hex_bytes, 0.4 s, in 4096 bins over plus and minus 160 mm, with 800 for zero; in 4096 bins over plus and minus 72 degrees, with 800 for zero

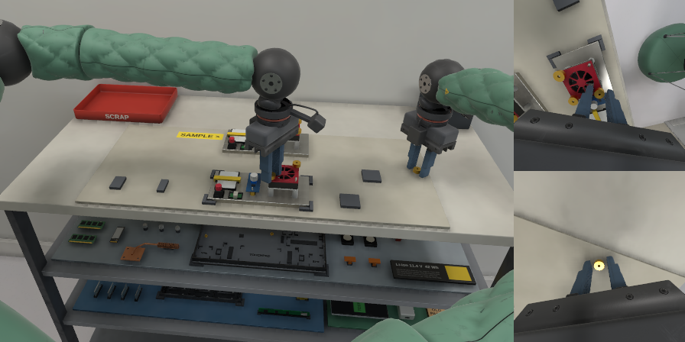R 370 547 792, 0 100 0, 47 0 -88, 28. L 32 493 696, 0 100 0, -61 0 -79, 24. Camera 569, 0 58 82, 100 -1 0

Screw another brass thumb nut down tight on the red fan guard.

800800800800800800BF78028077FD7FD8012A4C8E
